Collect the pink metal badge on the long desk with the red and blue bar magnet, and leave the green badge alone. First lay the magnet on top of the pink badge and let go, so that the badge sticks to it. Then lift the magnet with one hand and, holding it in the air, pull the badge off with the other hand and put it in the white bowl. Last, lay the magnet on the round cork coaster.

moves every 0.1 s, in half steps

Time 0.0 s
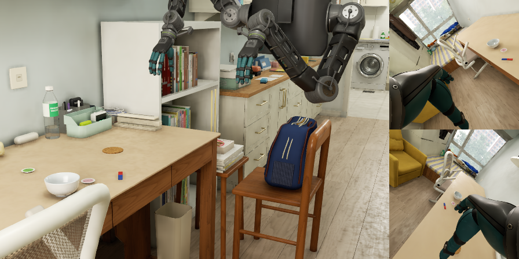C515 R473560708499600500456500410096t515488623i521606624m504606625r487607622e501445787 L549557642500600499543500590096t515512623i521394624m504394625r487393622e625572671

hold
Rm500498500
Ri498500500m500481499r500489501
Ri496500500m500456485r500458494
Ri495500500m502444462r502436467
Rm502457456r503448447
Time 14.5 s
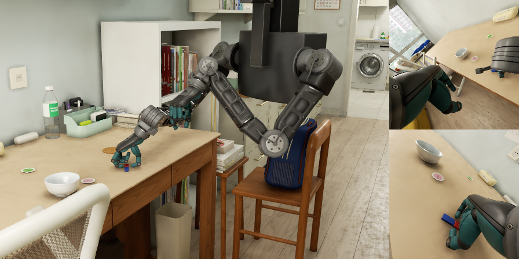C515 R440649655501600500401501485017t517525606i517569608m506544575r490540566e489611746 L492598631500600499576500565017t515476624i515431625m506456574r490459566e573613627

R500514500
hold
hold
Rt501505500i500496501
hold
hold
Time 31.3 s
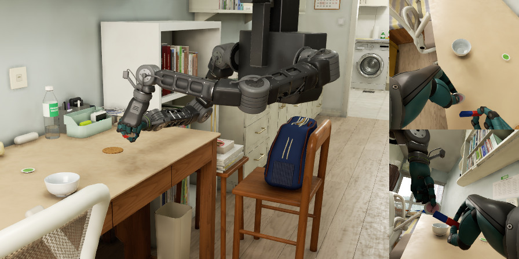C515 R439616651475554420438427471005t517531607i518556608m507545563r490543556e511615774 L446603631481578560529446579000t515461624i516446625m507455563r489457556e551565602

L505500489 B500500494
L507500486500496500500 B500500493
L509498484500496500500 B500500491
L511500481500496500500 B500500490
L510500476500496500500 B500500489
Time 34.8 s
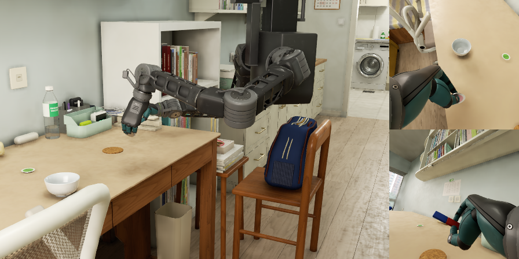C515 R434616728439554442431427505005t517531607i519556608m507545563r490543556e556615801 L445603631481578560529446579000t515461624i516446625m507455563r489457556e538571576

L516502470500494500500 B500500484
L513500472500494500500 B500500486
L512498475500496500500 B500500487
L510500479500496500500 B500500489
L509500482500496500500 B500500490
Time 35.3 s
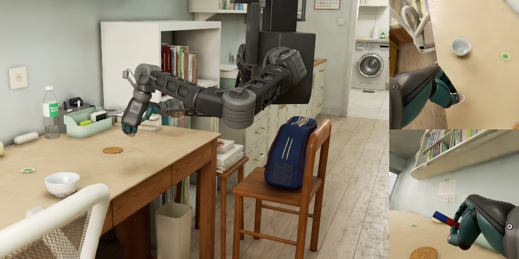C515 R436616736436554445432427508005t517531607i519556608m507545563r490543556e562615802 L445603632481578560529446579000t515461624i516446625m507455563r489457556e536571574

L508500483500496500500 B500500492
L505500487t503483493 B500500493
L503500491500498500500 B500500495
L503500493 B500500496
L502500496
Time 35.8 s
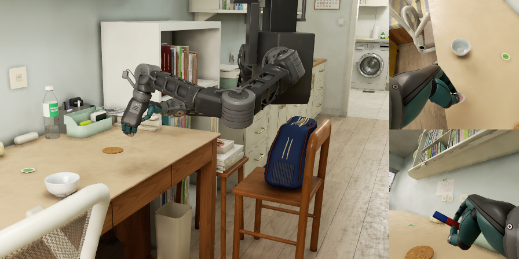C515 R437616739435554447432427509005t517531607i519556608m507545563r490543556e564615803 L445603632481578560529446579000t515461624i516446625m507455563r489457556e536571573

hold
hold
R494500494504500495500 L490500492496504501500
R489500488508500490500 L479500483489510502500
R482500481513498484500 L466498475483516507500
R476502475517498479500 L458498466478520507500
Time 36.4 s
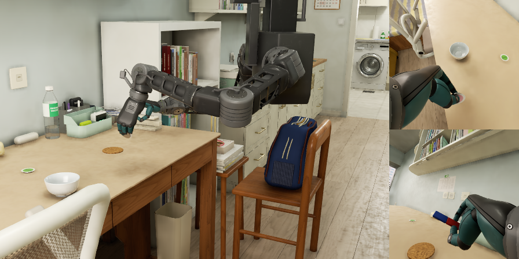C515 R435617736439561449427432505005t517531607i519556608m507545563r490543556e558612807 L442603628484582556536452580000t515461624i516446625m507455563r489457556e534570574

R471504471522498475500 L452498460475522510500
R470506467523498473500 L448498458473524511500
R470506467524498472500 L447498456471524510500
R470506467524498472500 L445498455471524510500
R469506468524496472500 L447498456472526509500
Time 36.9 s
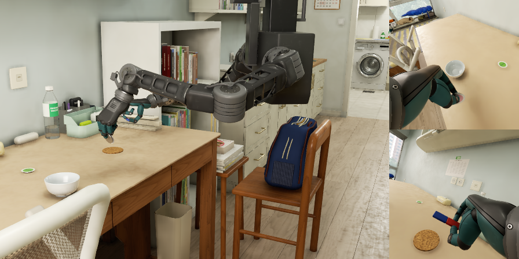C515 R428620729456583464413451492005t517531607i519556608m507545563r490543556e536600811 L428603616487592537556476579000t515461624i516446625m507455563r489457556e529567577

R470506467524496472500 L447500456473526511500
R470506467524498472500 L448500458472526512500e487486509
R469506465524498472500 L449500457471524510500e487484509
R469506465524498472500 L448498455471524510500
R469508465523498473500 L447500456473524511500
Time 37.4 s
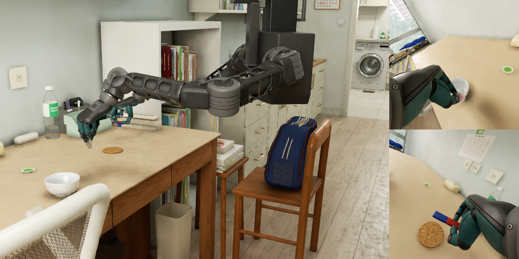C515 R420622722480597484404478483005t517531607i519556608m507545563r490543556e516595799 L414603604486598515574500567000t515461624i516446625m507455563r489457556e525564580

R469518465523498473500 L448500458473526511500
R470534467523498473500 L449502457471526510500
R479554476517498482500 L449508457471526510500
R488566486509500492500e488502467 L453520459473524511500
R498560497505500497500 L465546470481518508500
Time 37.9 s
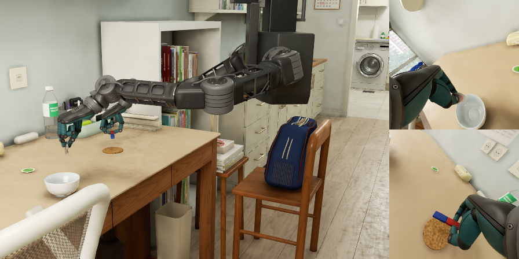C515 R415633715500600500402500480005t517531607i519556608m507545563r490543556e505592783 L400605591479598494587521545000t515461624i516446625m507455563r489457556e521563585

R500542500502500499500 L479568483487510506500
R498522501 L490566492
L498546497498502501500
L499522498
hold
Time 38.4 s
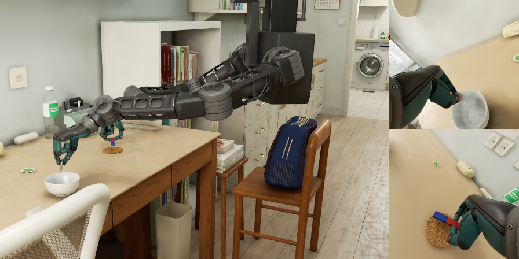C515 R415639715500600500402500479005t517531607i519556608m507545563r490543556e505593782 L397618588477597490589526539000t515461624i516446625m507455563r489457556e520568588

L500500500
hold
L500504500
L496514501
L491528501
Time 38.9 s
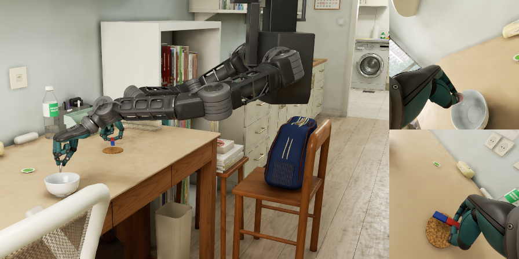C515 R415639715500600500402500480005t517531607i519556608m507545563r490543556e505593782 L397619588477597490588526539000t515461624i516446625m507455563r489457556e520569589

L491546501e488510522
L492558503
L496560501
L498554501
L500542500
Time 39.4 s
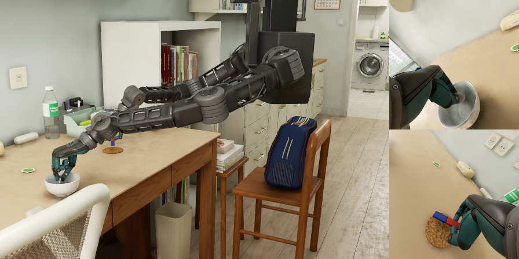C515 R415639715500600500402500480005t517531607i519556608m507545563r490543556e505593782 L395633589477597490589525539000t515461624i516446625m507455563r489457556e517573595

L500528500
L501514497
hold
hold
L501504502
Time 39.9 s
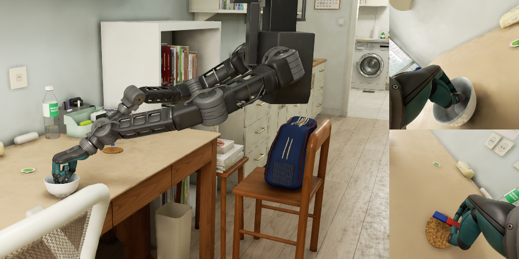C515 R415639715500600500402500480005t517531607i519556608m507545563r490543556e505593782 L395636588476597490588526539000t515461624i516446625m507455563r489457556e517575597

hold
hold
Lt503484494i503518492
L503504501500500500500
hold
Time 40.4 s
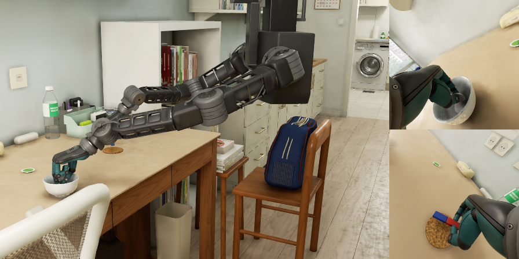C515 R415639715500600500402500480005t517531607i519556608m507545563r490543556e505593782 L395636588476597490588526539000t515461624i521447625m507455563r489457556e517575597

Lt504484494i499519491
hold
L500502500
Lt507484494i501518492
hold
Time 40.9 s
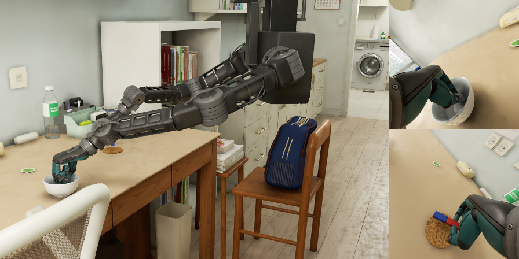C515 R415639715500600500402500480005t517531607i519556608m507545563r490543556e505593782 L395636589476597490588526539000t514461624i518447625m507455563r489457556e517575597

hold
L501502502
hold
hold
hold
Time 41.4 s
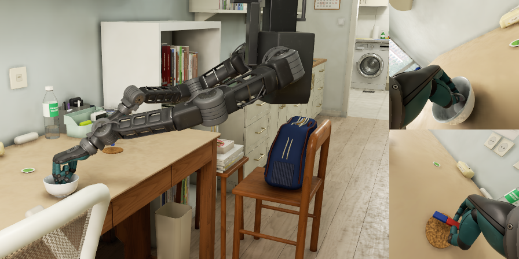C515 R415639715500600500402500480005t517531607i519556608m507545563r490543556e505593782 L395636589476597490588526539000t515461624i520447625m507455563r489457556e517575597

Lt505488496i499515494
Lt501497499i499504499
Lt500501500i501499500
Lt500503500i501497500
Lt500505500i501494500m500500501
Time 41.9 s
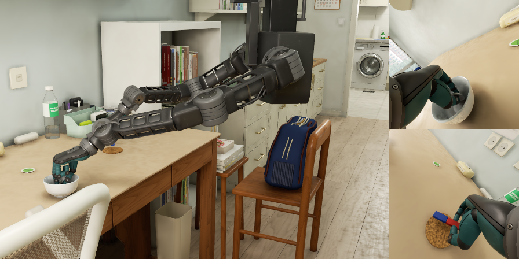C515 R415639715500600500402500480005t517531607i519556608m507545563r490543556e505593782 L396637589476597490588526539000t515464624i520444626m507455563r489457556e517575597

Lt500509500i498490499m500501505r500502504
Lt500507500i497491500m500501506r500501505
Lt500504500i496495500m500500506r501501505
L500496500t500502500i497497500m500500506r501501506
L500482500m500500505
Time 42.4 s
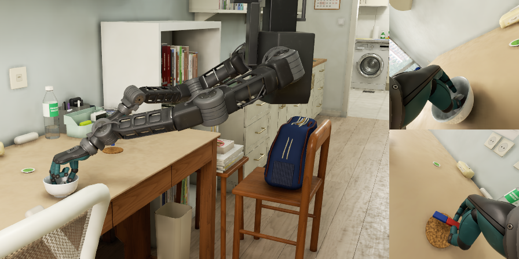C515 R415639715500600500402500480005t517531607i519556608m507545563r490543556e505593782 L396636589476597490588526539010t515471624i516435625m507456571r490459563e517575597

L499464498t500504500i499496500m500500502r500501504
L499446498m500500502
L499432498t500507500i499494500
L498418501e504464473
L497412499t500506500i500494500e503460476
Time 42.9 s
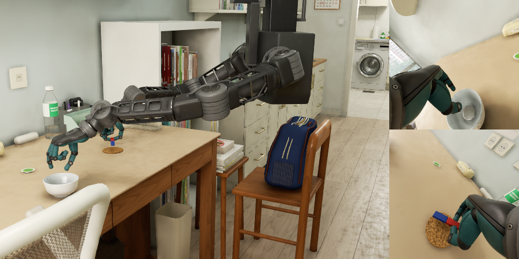C515 R415639715500600500402500480005t517531607i519556608m507545563r490543556e505593782 L395619589476597490588526539021t515478624i515428625m507456574r490459565e518569591

L499416498r500500501e499464481
L500428500t500504500i500496500
L500446500i500498500
L500464500
L500482500
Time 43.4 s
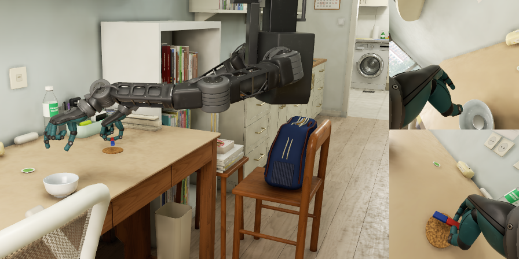C515 R415639715500600500402500480005t517531607i519556608m507545563r490543556e505593782 L395604588476597490588526539027t515482624i515424625m507456574r490459566e519563588

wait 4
L498500501
hold
L498500501
hold
Rt501504497i502490495
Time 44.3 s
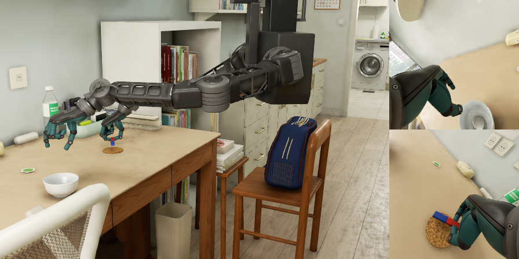C515 R415639715500600500402500480005t517531607i519556608m507545563r490543556e505593782 L395604589476597490588526539027t515482624i515424625m507456574r490459566e518562588

hold
R499508503
R500520507
R502532511
R502538511
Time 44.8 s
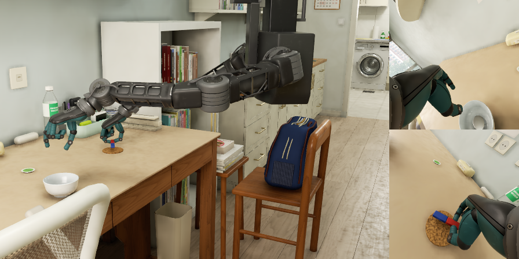C515 R415643717500600500402500480005t517531607i519556609m507545563r490543556e506594782 L395604589476597490588526539027t515482624i515424625m507456574r490459566e518562588

R502536506
R500528500
R499518498 L500500500
hold
hold
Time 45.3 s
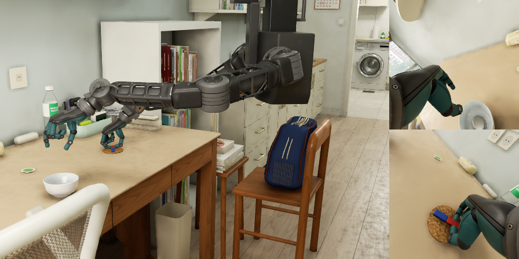C515 R415648717500600500402500479004t517531607i519556609m507545563r490543556e507596782 L395604589476597490588526539027t515482624i515424625m507456574r490459566e518562588

hold
hold
R503502501
Rt500502498i501493497
Rt500501500i500497499
Rt500499500i500501500
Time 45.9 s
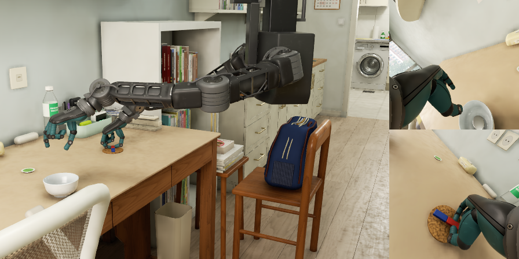C515 R415648717500600500402500479005t517531607i519557609m507545563r490543556e508596782 L395604589476597490588526539027t515482624i515424625m507456574r490459566e519563588

Rt500497500i500503500
Rt500495499i500505499
Rt499492500i498513499m500499505r500498504
R500500500t500492501i498514499m500498507r500497506
Rt500495501i498513499m500499509r500497507
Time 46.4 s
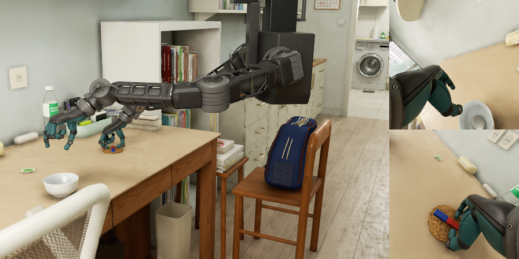C515 R415648717500600500402500479020t517522607i518570607m507543568r490540561e508596782 L395604589476597490588526539027t515482624i515424625m507456574r490459566e519562588

R500498500t500495500i498507499r500499506
R500484500t499496499i499500500m500501504
R500466500t498494499i499500501m500500503
R498442501t500500499r500500501
R498428501t501500500i499503500
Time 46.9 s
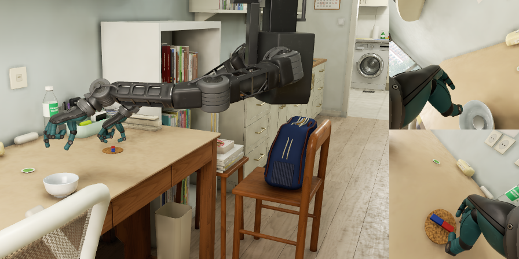C515 R415640717500600500402500480026t516517606i516574608m507543574r490540565e507594783 L395604589476597490588526539027t515482624i515424625m507456574r490459566e519562588

R500422500t501501500i500503500
R502430499t500499501i500503500
R500444500t499499500
R500462500e490482507
R500480500
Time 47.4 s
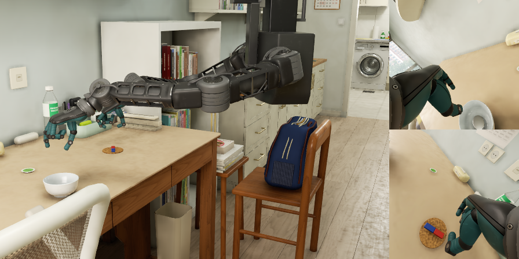C515 R415625717500600500402500480028t516517607i516577608m507543574r490540566e504589785 L395604589476597490588526539027t515482624i515424625m507456574r490459566e519563588

hold
hold
hold
hold
hold
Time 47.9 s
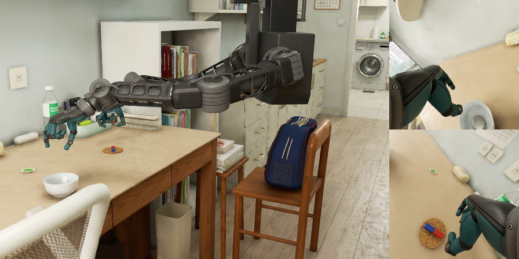C515 R415625717500600500402500480028t516517607i516577608m507543574r490540566e503588785 L395604589476597490588526539027t515482624i515424625m507456574r490459566e519563588

hold
hold
hold
hold
hold
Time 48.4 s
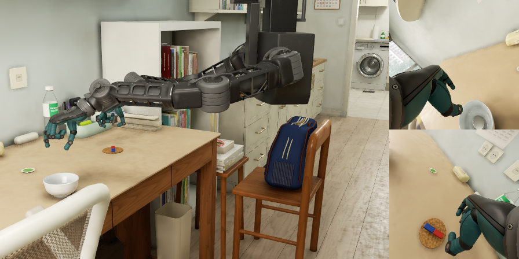C515 R415625717500600500402500480028t516517607i516577608m507543574r490540566e503588785 L395604589476597490588526539027t515482624i515424625m507456574r490459566e519563588

done
